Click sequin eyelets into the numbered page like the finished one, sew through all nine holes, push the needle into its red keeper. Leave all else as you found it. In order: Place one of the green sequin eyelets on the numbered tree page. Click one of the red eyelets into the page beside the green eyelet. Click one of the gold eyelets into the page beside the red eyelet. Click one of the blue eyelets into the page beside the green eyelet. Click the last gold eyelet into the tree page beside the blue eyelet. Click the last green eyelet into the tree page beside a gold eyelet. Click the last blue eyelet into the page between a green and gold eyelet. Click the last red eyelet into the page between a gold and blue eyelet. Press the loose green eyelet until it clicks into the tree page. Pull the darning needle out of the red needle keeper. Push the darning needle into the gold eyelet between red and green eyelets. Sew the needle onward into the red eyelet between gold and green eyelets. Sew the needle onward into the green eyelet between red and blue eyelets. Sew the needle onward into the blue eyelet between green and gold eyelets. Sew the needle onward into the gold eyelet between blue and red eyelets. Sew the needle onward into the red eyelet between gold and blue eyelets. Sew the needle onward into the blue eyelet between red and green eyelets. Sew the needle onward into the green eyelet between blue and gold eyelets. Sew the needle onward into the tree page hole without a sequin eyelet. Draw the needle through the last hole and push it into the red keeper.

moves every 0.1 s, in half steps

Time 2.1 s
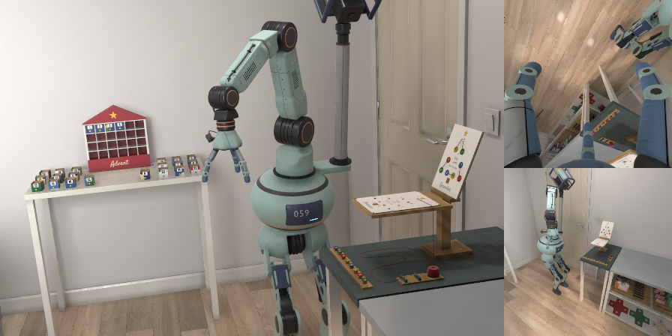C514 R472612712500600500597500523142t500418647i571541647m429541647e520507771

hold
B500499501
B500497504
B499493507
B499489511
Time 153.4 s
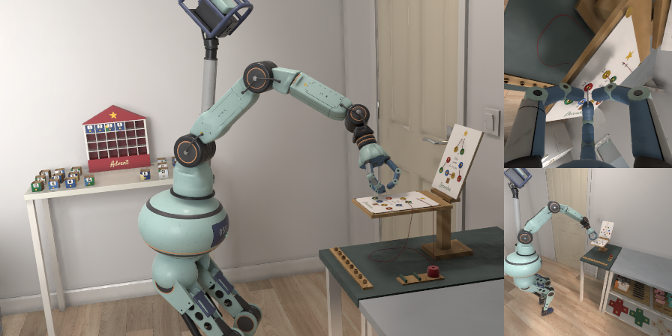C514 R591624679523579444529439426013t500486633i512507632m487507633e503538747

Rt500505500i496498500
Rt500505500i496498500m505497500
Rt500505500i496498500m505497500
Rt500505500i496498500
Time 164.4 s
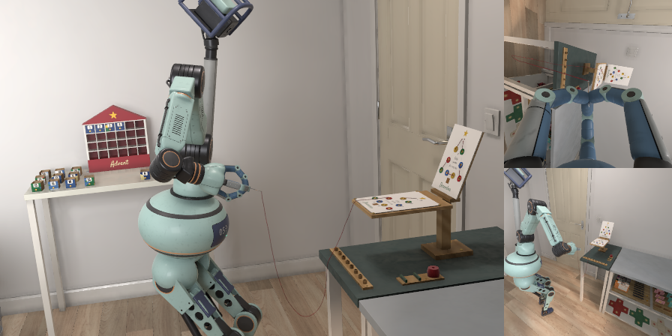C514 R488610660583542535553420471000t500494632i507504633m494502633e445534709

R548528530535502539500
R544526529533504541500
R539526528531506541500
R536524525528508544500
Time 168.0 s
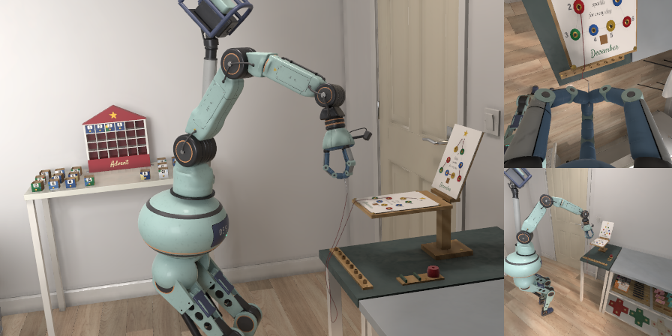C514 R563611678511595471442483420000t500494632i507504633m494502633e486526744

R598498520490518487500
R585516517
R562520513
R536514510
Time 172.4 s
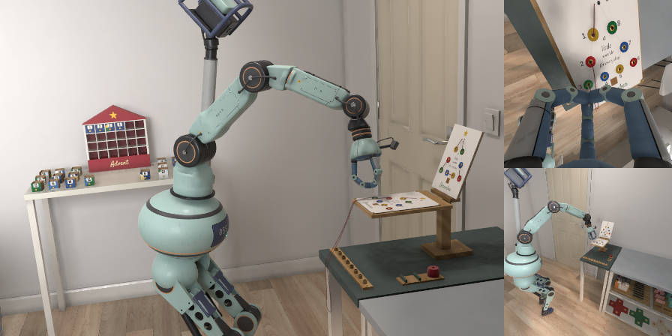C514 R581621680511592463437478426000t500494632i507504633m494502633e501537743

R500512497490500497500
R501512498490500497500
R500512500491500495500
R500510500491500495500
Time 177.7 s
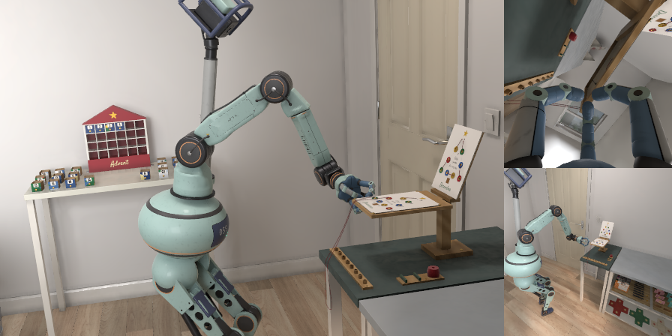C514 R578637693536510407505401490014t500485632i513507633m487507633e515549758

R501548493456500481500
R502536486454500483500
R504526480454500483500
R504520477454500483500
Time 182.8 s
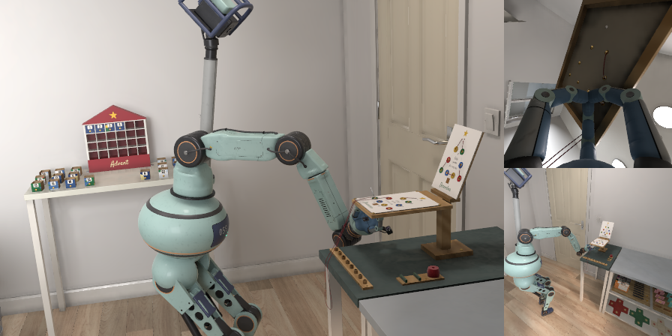C514 R583636674529439426478421557000t500493633i507503634m494504633e525598737

R499502502505502504500
R500504500506504505500
R500506497506504508500
R500504497506502508500
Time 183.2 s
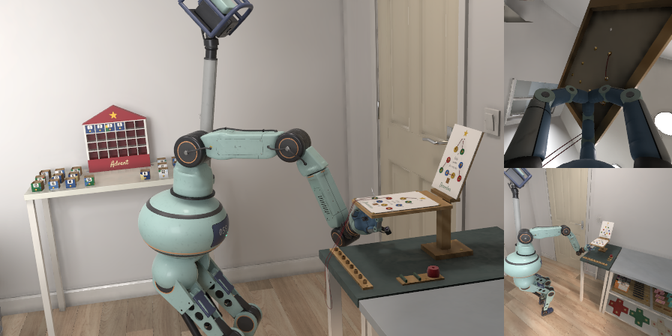C514 R583637673530443423483418554000t500493633i507503634m494504633e525596738

R500504497506502508500
R501504498508504506500
R501504498508504506500
R500504497506502508500
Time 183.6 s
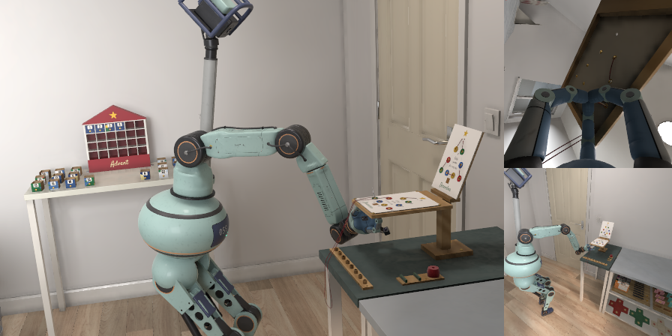C514 R583638673531448420488415551000t500493633i507503634m494504633e526593739

R500504497506502508500
R500506497508504509500
R503510497508504509500
R501512496506504508500
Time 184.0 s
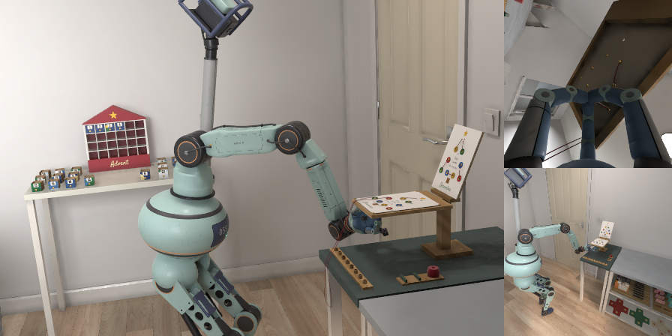C514 R584640672533456417496411546000t500493633i506503634m494504633e526590740

R502518494507504511500i494497495
R502522494505504512500
R501520498509502511500
R499514504512500507500
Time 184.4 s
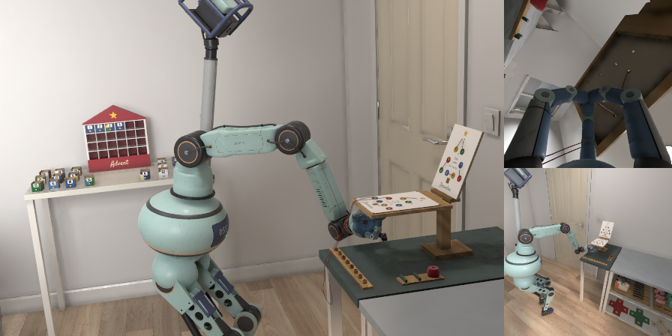C514 R584644671534463414505409541000t500493633i507503634m494504633e526590740

R498510506513500506500
R496512505516500506500
R499512504515500504500
R499512504515502504500
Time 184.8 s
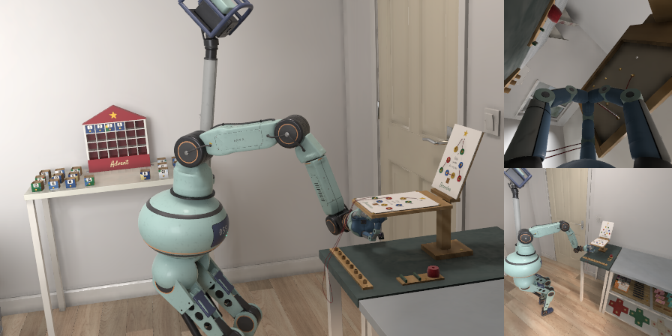C514 R583646672535472411508406532000t500493633i507503634m494504633e526585742

R501510498510504501500
R506506492505506497500
R513506485501508493500
R515502479497510487500
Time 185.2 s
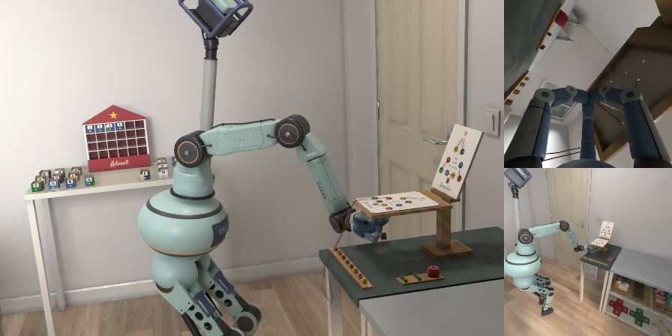C514 R585649670531477408508404526000t500493633i506503634m494504633e526586742

R515502479496510486500
R515500479495510488500
R515500479493512486500
R514502477494510485500
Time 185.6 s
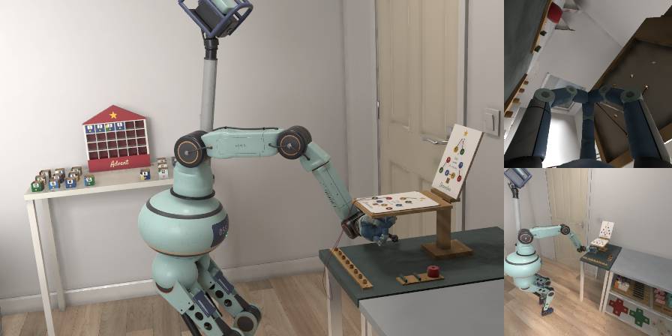C514 R588649666520471406500405530000t500493633i506503634m494504633e527596742

R511502483496508489500
R507500488498506493500
hold
R501500498
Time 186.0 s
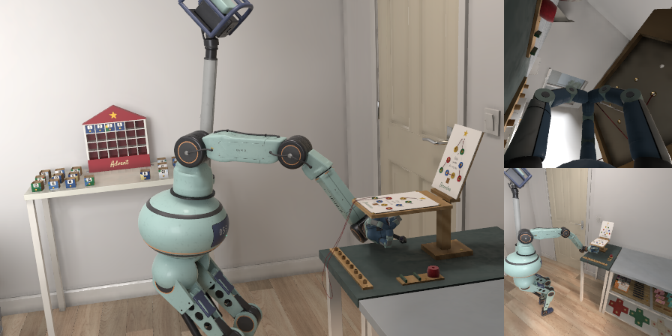C514 R589649663514468406495405532000t500493633i506503634m494504633e527603741

hold
hold
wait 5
R487498497
R474498497
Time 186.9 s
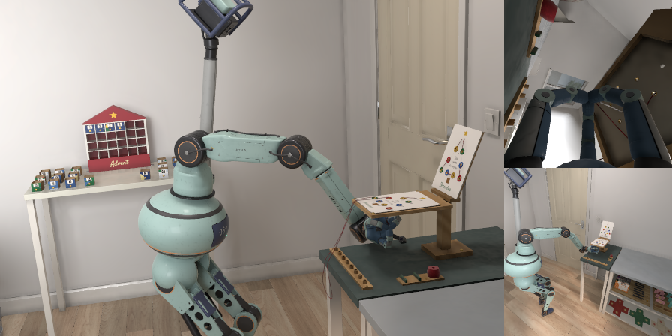C514 R589649663514468406496405532000t500493633i506503634m494504633e527602741

R474496497
R478496498
R487496497
R494494498
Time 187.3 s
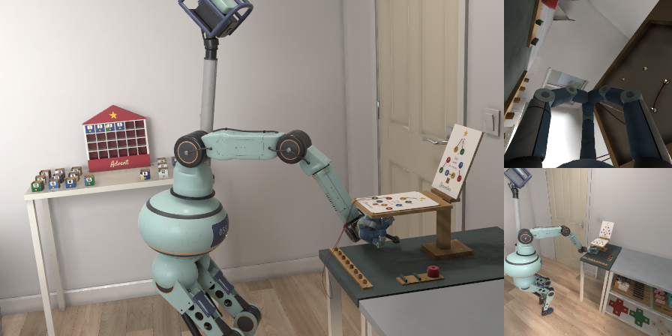C514 R584648662514468406495405532000t500493633i506503634m494504633e526598740

R497494497
R500494497
R500496497
R498496499
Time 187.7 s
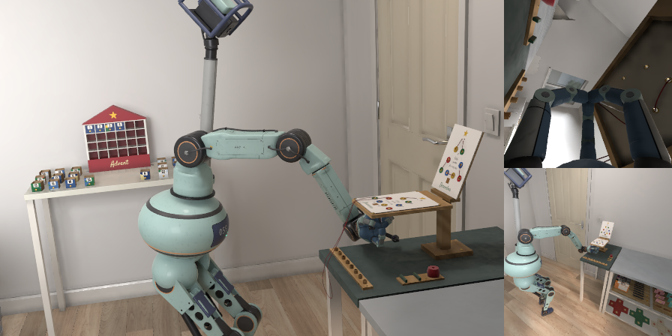C514 R583647661514468406495405532000t500493633i506503634m494504633e526597739

R499496502
R500496503
R503496503
R502498501
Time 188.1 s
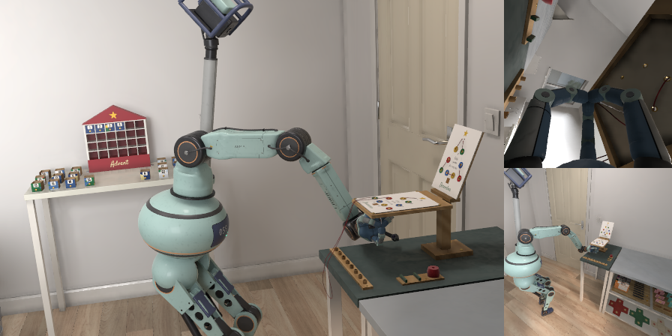C514 R583646662514468406495405532000t500493633i506503634m494504633e526596740

hold
hold
R500492503497500500500
R501486506496500499500
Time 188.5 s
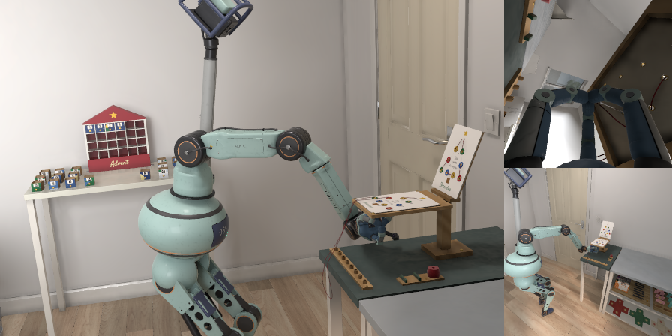C514 R583645662514467407495406532000t500493633i506503634m494504633e526596740

R501486506493500499500
R500488503490500499500
R499490502488500498500
R500490503490500497500
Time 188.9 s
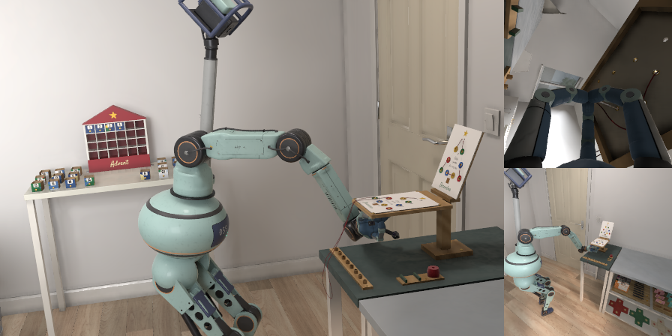C514 R583642663513460409494408539000t500493633i506503634m494504633e526597739

R500488503490500497500
R500488503490500499500
R500490503490500499500
R500490503488500498500
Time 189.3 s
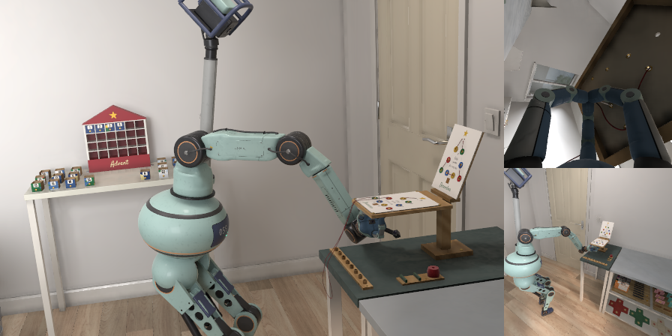C514 R584639663513454412493411545000t500493633i506504634m494504633e526599739

R500488503488500498500
R500490503490500499500
R501490506490500499500
R501490506491500498500
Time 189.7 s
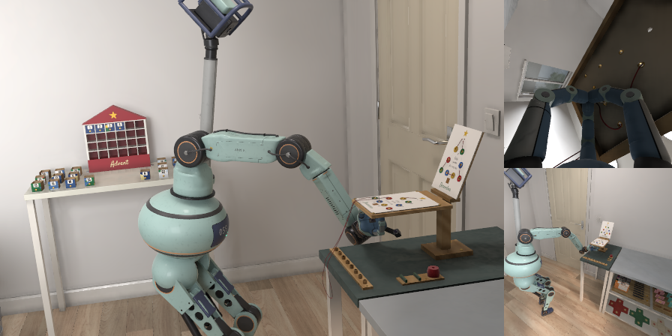C514 R584637665512447416492415553000t500493633i506504634m494504633e526602738

R499490504491500498500
R500490503493500499500
R500490500494500501500
R498492499
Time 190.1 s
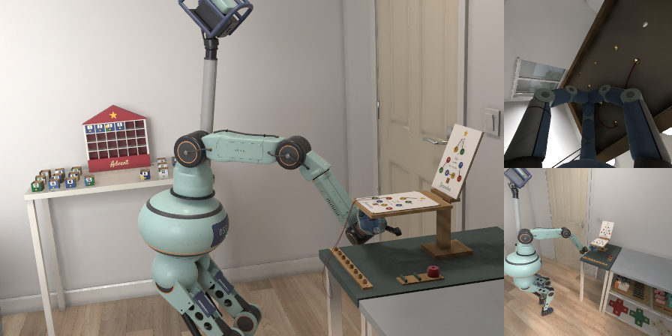C514 R584634665512443419492418557000t500493633i506503634m494504633e525603738

R500496497
hold
R501500496
hold
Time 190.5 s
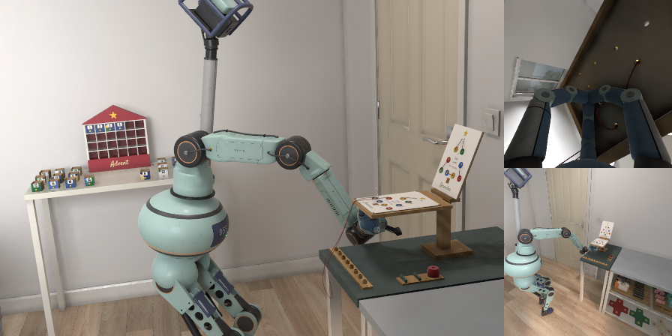C514 R584634664512442419492418557000t500493633i507504633m494504633e525603737

R500502497
hold
hold
hold
R501500496
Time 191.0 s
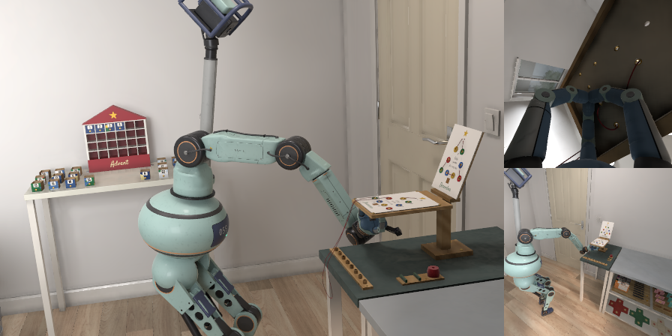C514 R584634664512442419492418557000t500493633i507504633m494504633e525603737

hold
R499502494
hold
hold
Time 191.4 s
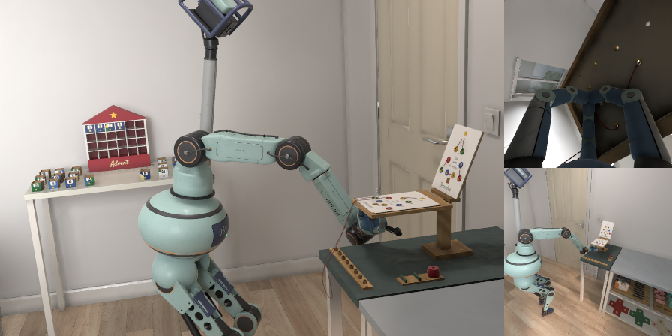C514 R584634664512442419492418557000t500494633i507504633m494504633e525603737

R501500493
Rt500501498i497498497m502498497
R501502493t500496499i502501498m497500499
Rt500493500i505503499m494502500
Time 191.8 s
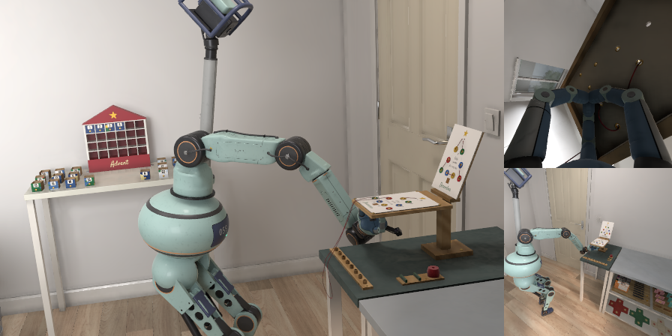C514 R584634664512442419492418557000t500493632i507505632m494505632e525603737

R499504494t500493501i506503500m494502501
hold
R499506507t500498500i502501501
R498510514
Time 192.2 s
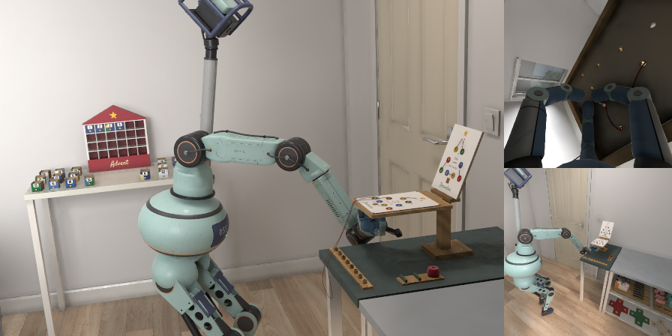C514 R583635663512443419492418557012t500486633i512507632m488507633e525604737

R498518522507500501500
R497524529517500501500
R496526533522502502500
R494528542523502504500
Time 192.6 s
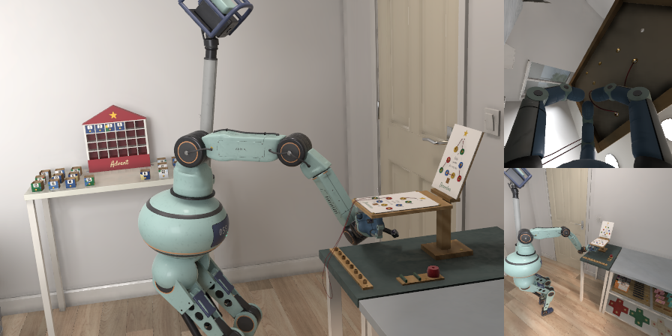C514 R583639668513449415493414550013t500486633i512507633m488507633e527600741

R490530562529500503500
R489524579533500504500t500499500i501500500m499501500
R490506575537502505500
R490486562543502505500
